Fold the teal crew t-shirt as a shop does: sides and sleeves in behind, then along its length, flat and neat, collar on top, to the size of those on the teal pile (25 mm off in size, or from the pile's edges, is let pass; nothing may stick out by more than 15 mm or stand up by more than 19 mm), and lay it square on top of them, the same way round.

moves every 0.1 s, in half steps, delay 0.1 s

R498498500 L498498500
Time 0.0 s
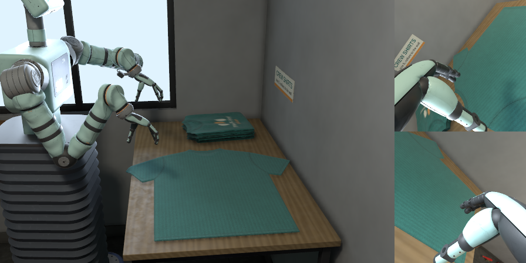C523 R451654588500600500600500497081t513490603i518589604m503590605e381665581 L451637655500600500400500502081t513510603i518411604m503410605e426614727

B500496502
L498496498 B498484506
B497470512
B496458517
B495449520
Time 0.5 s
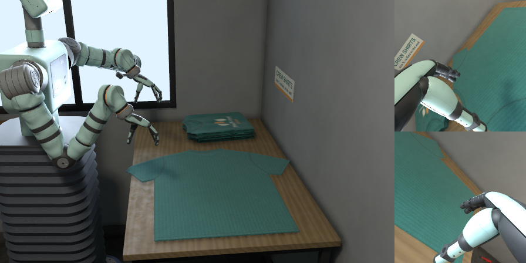C523 R452654583500600499600500500081t513490603i518589604m503590605e381665575 L449637650500600499400500500081t513510603i518411604m503410605e423614721

L496496488 B494444522
B494444522
B495449520
B496458517
B497471512
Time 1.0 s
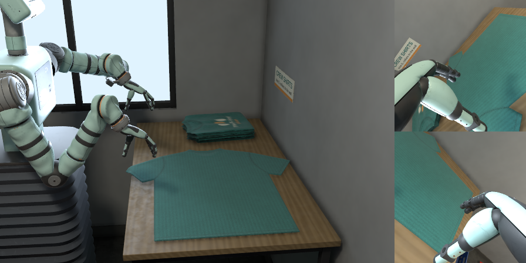C523 R452654558500600500600500508081t513490603i518589604m503590605e383665545 L444636624500600500400500491081t513510603i518411604m503410605e411614695

B499485506
R497494510
hold
hold
hold
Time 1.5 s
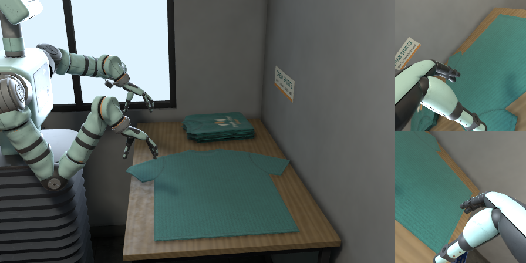C523 R453654557500600499600500510081t513490603i518589604m503590605e384665542 L444637624500600499400500490081t513510603i518411604m503410605e410614692

hold
hold
hold
hold
hold
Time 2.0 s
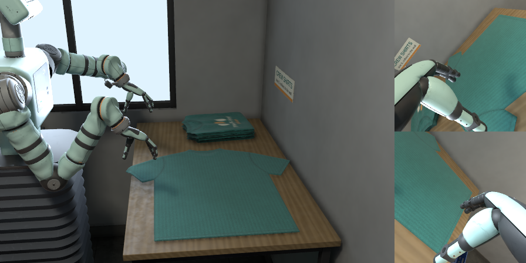C523 R453654556500600500600500509081t513490603i518589604m503590605e384665541 L444637623500600500400500490081t513510603i518411604m503410605e410614691

R502506496500496500500t500501500i500499500m500499500 L498510506t500499500i500501500m500501500
R505518490500494500500t500506501i500494501m500493500e501506452 L495524510t500494501i500506501m500507500
R507524486500492500500t500511501i500488501m500488500e503506426 L495532514t500489501i500511501m500512500
R511528485500490500500t500508501i500493501m500488500e504500416 L495536516t500492501i500507501m500512500
R513532483502488500500t500506500i500495500m500495500e500496414 L497542520t500494500i500505500m500505500
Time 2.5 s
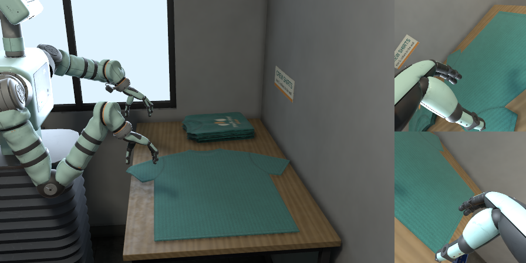C523 R455659554500600499599501516068t513499605i518579606m503579605e384666528 L443644626500600500400500490068t513501605i518420605m503421605e405621694

R513536483502488500500t500501500i500501500m500501500e495494427 L496548522t500499500i500501500m500499500
R513540483500486498500t500511501i500493501m500498500 L494554526t500489501i500507501m500503500
R515542481500486498500t500502500i500499500 L494558528t500498500i500501500m500502500
R518544479502484500500t500507500i500497500m500497500 L494560528t500493500i500503500
R518546479502484500500t501517499i500490500m500494500 L494562530t501484499i500510500m500506500
